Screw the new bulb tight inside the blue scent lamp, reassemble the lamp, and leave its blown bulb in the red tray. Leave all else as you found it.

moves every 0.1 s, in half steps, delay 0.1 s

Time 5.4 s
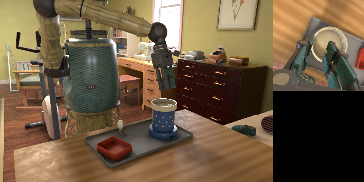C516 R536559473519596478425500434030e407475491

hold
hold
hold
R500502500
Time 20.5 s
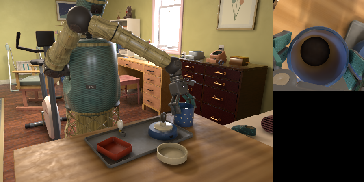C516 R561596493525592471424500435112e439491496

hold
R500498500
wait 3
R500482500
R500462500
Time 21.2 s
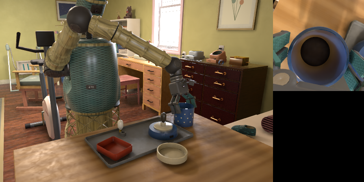C516 R561596493525592471424500435112e439491497

R493446495503506503500
R488442489505514503500
R484452485511524503500
R480468480514530504500
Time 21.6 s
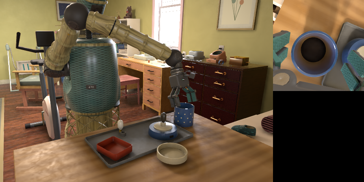C516 R560585492523593471421501439112e436487497

R473478473515532505500
R469480469515532505500
R462482461515534505500
R456488457515534505500e473500484
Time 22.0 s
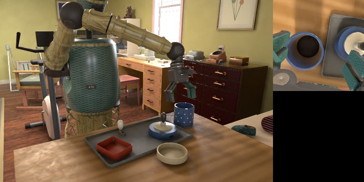C516 R554579487514597478409504459112e432486495

R450492451515532505500e467500481
R446494449515532505500
R448496448515534505500
R452498452515532505460
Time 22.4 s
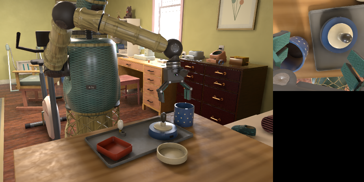C516 R543577476506599487401504484112e425487490

R457500458515530505460
R462500464512526505460
R473500473508520503460
R484498482505516503500
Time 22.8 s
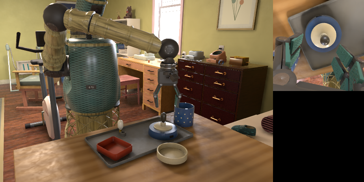C516 R534577467501600497400501507067e418489485

R492500491501528501500
R499500499500546500500
R500498503500566500500
R500500500500584500500
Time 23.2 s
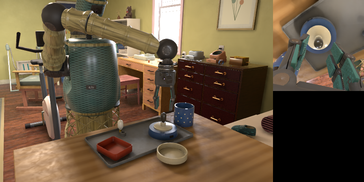C516 R531577464500600500405500530049e417488486

R500500500499590501500
R500500500499588501500
R500498500499574499500e505486514
R500498500499556499500e497498500
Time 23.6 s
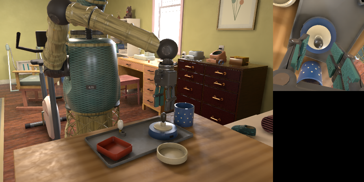C516 R531577464499600500442500582049e421481492

R499500499500530500500
R500500500500510500500
hold
hold
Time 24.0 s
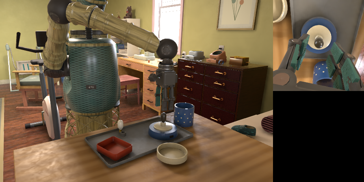C516 R531577464500600500466500594049e421481492

hold
hold
R500508503500504500500
R499518501500512500500
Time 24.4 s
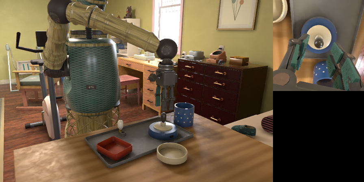C516 R531577464500600500466500594049e421481492

R500530500500518500500
R500536500500524500490
R500540500500526500500
R500536500500524500500
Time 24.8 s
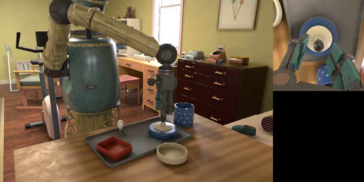C516 R531583464500600500478500598046e423482493

R500526500500518500500
R500518500500512500500
hold
R500502500
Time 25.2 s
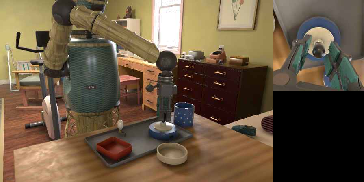C516 R531589464500600500492500600039e425483493

hold
R500500500499500501477
hold
hold
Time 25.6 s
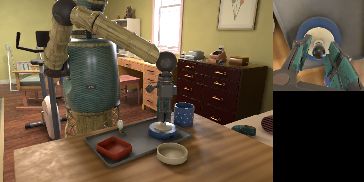C516 R531590464500600500493500600035e426483493

hold
hold
R499500499500500500493
hold
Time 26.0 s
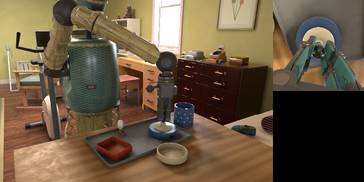C516 R531590464499600500493500600022e426483494

hold
R500504500500496500500
R500508500500488500500
R500508500500468500500
R500508500501446499500
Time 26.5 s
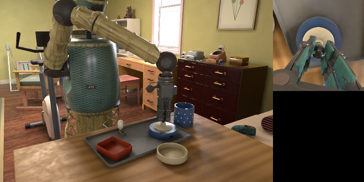C516 R531590465499600500489500599022e426483493

R500508500501420499500
R500508500501400499500
R500506500503392500500
R500506500503390500500
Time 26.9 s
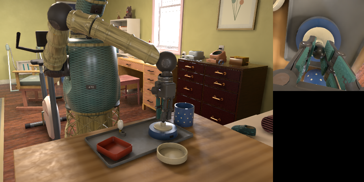C516 R531590464500600499439500579022e421489487

R500506500503390500500
R501506501501390501500
R501506501503390503500
R501506501503390503500
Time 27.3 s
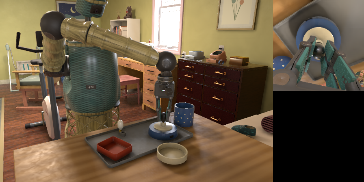C516 R531590464500600499400500509022e417498479

R501506501501390501500
R501506501501390501500
R501504501503390503500
R501504501501392501500
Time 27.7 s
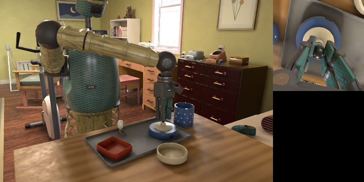C516 R531590464501600499425500434022e414507473

R501504501501392501500
R503504503501394501500
R503504503501396501500
R503504503501396501504
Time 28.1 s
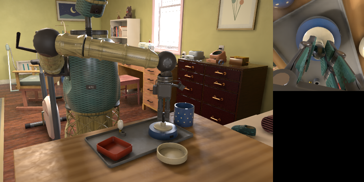C516 R531590464500600500495500400022e412515470

R503504503501396501500
R503504503501396501500
R503504503501394501500
R503502503501394501500
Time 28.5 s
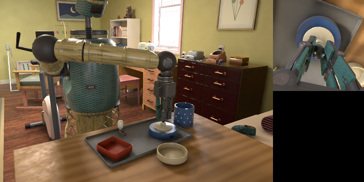C516 R531590464500600500566500425022e411521467

R503502503501396501500
R503502503501396501500
R503502503501396501500
R503502503500396503500
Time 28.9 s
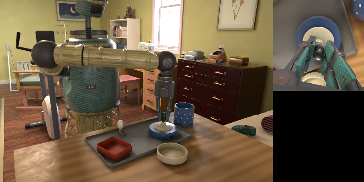C516 R531590464501600500600499493022e411526466

R503502503500396503500
R503500503500396503500
R503498503501402501500
R503498503500418503500
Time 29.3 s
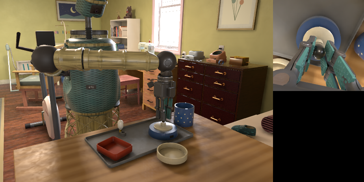C516 R531590464500600500576500565022e411531465

R503496503499442501515
R503496503500472500500
hold
hold
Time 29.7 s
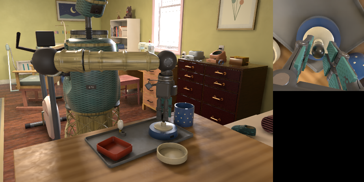C516 R531589464500600500542500591038e411532465

R500500500500508500500
R500500500500532500500
R499500501500558500500
R499500501500582500500
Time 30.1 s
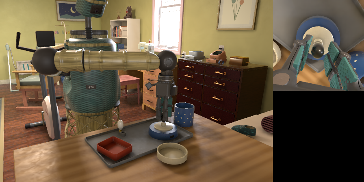C516 R531589464500600500551500586037e411532465

R500500500500598500500
R500498500500604500500
R500500500500604500500
R500500500497604500500
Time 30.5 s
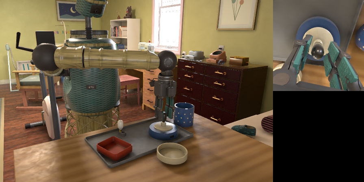C516 R531589464500600500594500534037e411528466

R500498500499604499500
R500498500500604500500
R500500500500604500500
R500500500499602499500
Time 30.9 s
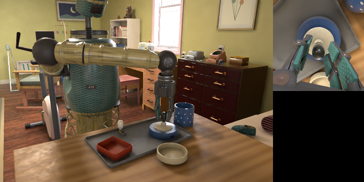C516 R531589464500600500590500457037e412523467

R499500501499604499500
R500500500500604500500
R500500500500604500500
R500500500499604499500
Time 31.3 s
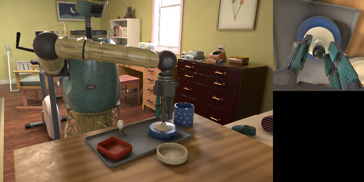C516 R531589464500600500534500406037e412517469

R500498500499602499500
R500498500500604500500
R500498500500604500500
R499500501499604499500
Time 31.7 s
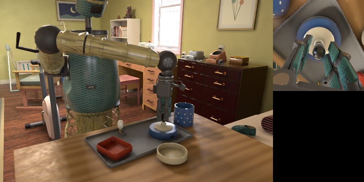C516 R531589464500600500458500409037e414510472

R500500500499608499500
R500500500500608500500
R500500500500608500500
R499498499499608499500
